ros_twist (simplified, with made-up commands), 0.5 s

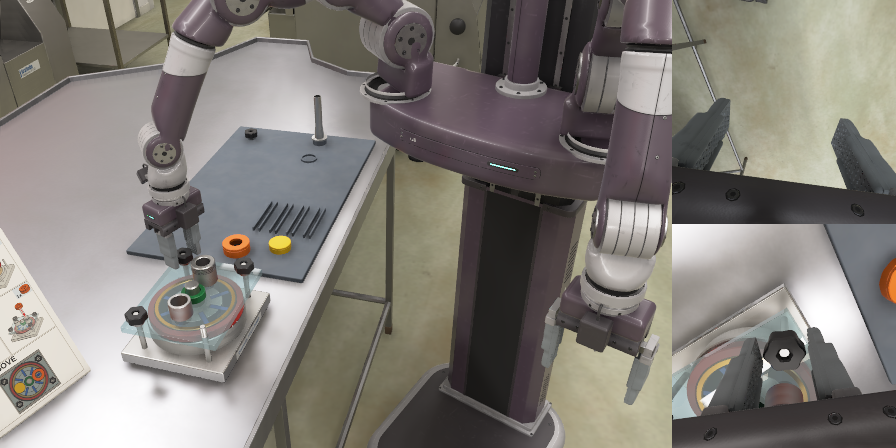R 435 -403 909, 0 0 -100, -100 -1 0, 43. L 377 311 993, 0 0 -100, 0 100 0, 94. Base. Camera 1026 430 1630, -64 -52 -56, -61 79 -3

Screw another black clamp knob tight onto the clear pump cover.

right_twist: {linear: {x: -0.001, y: 0.000, z: 0.000}, angular: {x: 0.00, y: 0.01, z: 0.96}}
right_gripper: {position: 0.043}
left_twist: {linear: {x: 0.000, y: 0.000, z: 0.000}, angular: {x: 0.00, y: 0.00, z: 0.00}}
left_gripper: {position: 0.094}
cmd_vel: {linear: {x: 0.000, y: 0.000}, angular: {z: 0.000}}
